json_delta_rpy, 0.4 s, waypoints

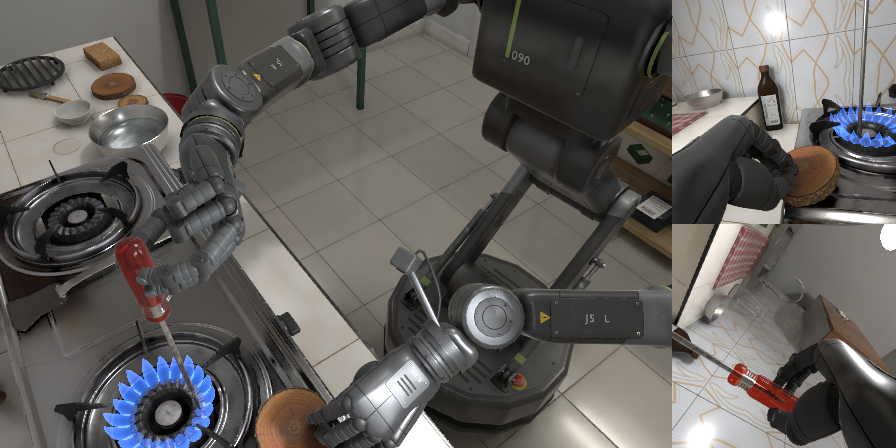R 785 53 343, 98 21 -3, -21 98 1, 17, tips 15 31 124, 24 63 125, 6 63 125, -10 43 56, -22 41 51. L 690 169 101, 49 -42 -77, -87 -32 -38, 0, tips 14 -43 123, 22 -51 126, 4 -50 125, -13 -51 122, -28 -53 109. Base. Camera 837 375 683, -45 -54 -72, -77 64 -1

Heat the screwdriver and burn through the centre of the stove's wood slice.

{"right": {"position": {"x": 0.3, "y": 0.1, "z": 0.1}, "grip": 0.03, "thumb": {"thumb_x": 1.2, "thumb_y": 25.2, "thumb_z": -9.2}, "index": {"index_x": -2.3, "index_y": -12.3, "index_z": -4.1}, "middle": {"middle_x": -0.9, "middle_y": -12.1, "middle_z": -5.7}, "ring": {"ring_x": -0.1, "ring_y": 0.3, "ring_z": -0.3}, "little": {"little_x": 0.7, "little_y": -0.8, "little_z": 0.8}}, "left": {"position": {"x": -0.8, "y": -2.3, "z": -5.2}, "rotation": {"roll": -0.3, "pitch": 0.4, "yaw": -0.1}, "thumb": {"thumb_x": 0.0, "thumb_y": -0.8, "thumb_z": -0.2}, "index": {"index_x": -0.8, "index_y": 2.0, "index_z": -0.3}, "middle": {"middle_x": 0.1, "middle_y": 0.2, "middle_z": 0.1}, "ring": {"ring_x": -0.1, "ring_y": -1.0, "ring_z": 0.4}, "little": {"little_x": 0.1, "little_y": 0.1, "little_z": 0.0}}, "base": {"forward": 0.2, "left": 0.1, "turn_left": 0.0}}
